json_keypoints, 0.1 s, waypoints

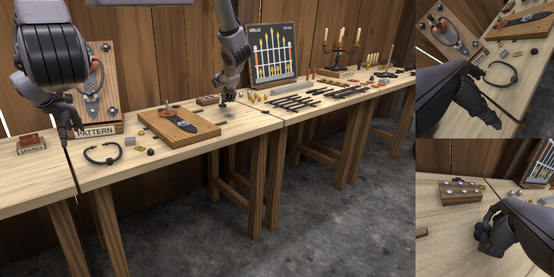R 435 -564 842, 17 18 -97, 70 -72 -1, 4, tips 15 31 109, 22 58 110, 5 43 69, -11 40 61, -27 37 56. L 160 220 974, 0 0 -100, -88 48 0, 96, tips 15 12 123, 26 -105 124, 5 -106 125, -16 -106 122, -40 -102 103. Base. Camera -742 254 1323, 77 -47 -43, -53 -85 -3
{"right": {"points": [414.8, -585.8, 958.2, 426.8, -555.5, 842.1, 443.7, -572.8, 841.9], "thumb": [15.2, 31.3, 108.6], "index": [21.8, 57.9, 110.0], "middle": [5.0, 43.3, 68.6], "ring": [-11.4, 40.3, 60.8], "little": [-27.1, 37.4, 55.9]}, "left": {"points": [160.0, 220.0, 1093.6, 109.3, 247.8, 973.6, 211.0, 192.2, 973.7], "thumb": [15.0, 12.0, 123.1], "index": [25.9, -105.4, 124.4], "middle": [5.0, -106.2, 125.3], "ring": [-16.1, -106.3, 121.7], "little": [-39.7, -102.0, 103.2]}, "base": [0.0, 0.0, 0.000]}

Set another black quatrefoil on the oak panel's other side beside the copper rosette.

{"right": {"points": [414.6, -585.6, 973.2, 428.1, -556.6, 857.1, 442.1, -570.9, 856.9], "thumb": [16.5, 35.9, 106.6], "index": [21.9, 53.4, 107.7], "middle": [5.0, 43.3, 66.6], "ring": [-11.4, 40.2, 59.2], "little": [-27.1, 37.4, 54.5]}, "left": {"points": [159.8, 219.7, 1094.2, 108.8, 247.2, 974.2, 211.0, 192.4, 974.2]}, "base": [-0.1, -0.1, 0.000]}
